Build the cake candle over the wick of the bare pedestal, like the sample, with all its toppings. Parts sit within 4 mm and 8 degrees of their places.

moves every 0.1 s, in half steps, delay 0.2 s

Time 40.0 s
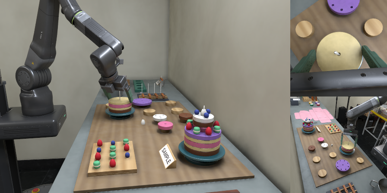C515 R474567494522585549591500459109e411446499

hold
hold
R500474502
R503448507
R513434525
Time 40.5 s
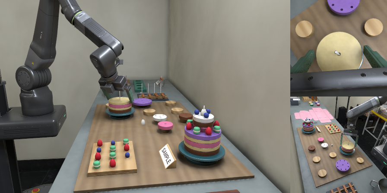C515 R474566494522585549591500459110e409445499

R527434546
R540452567
R547478581
R552496586500500500500
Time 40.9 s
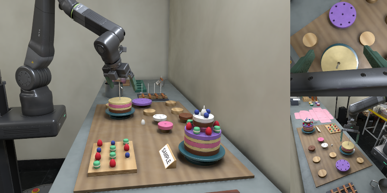C515 R480553504522585548591500459110e403442506

R552508584
R549522581
R544538576
R537556560
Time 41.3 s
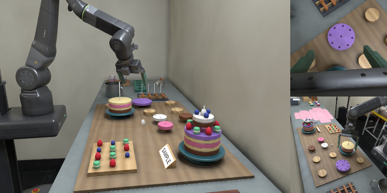C515 R493556524521585548591500459110e410444512

R526570544
R514564523
R504548509
R498524502
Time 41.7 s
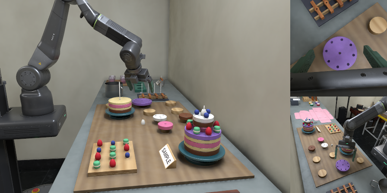C515 R498568532521585548591500459110e422450516

R498506500
hold
hold
hold
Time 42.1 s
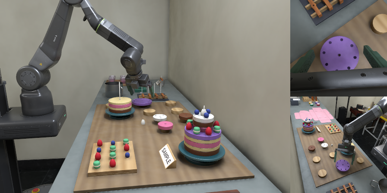C515 R499572532522585548591500459110e424451516

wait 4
R496518499
R496536499
R498538500
R498528500
R498516500
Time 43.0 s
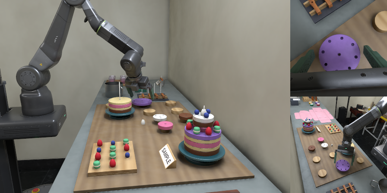C515 R498578532522585548591500459110e428454515

hold
hold
hold
R498498502500500500486
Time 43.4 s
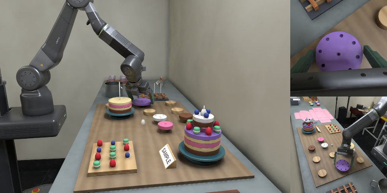C515 R498580532522585548591500459110e430455515

hold
hold
hold
hold
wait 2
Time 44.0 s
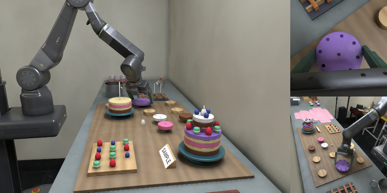C515 R498580532522585548591500459103e430455515

R498498500500500500490
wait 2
R498474500
R498448500
R496424499
R495410495
R489404485
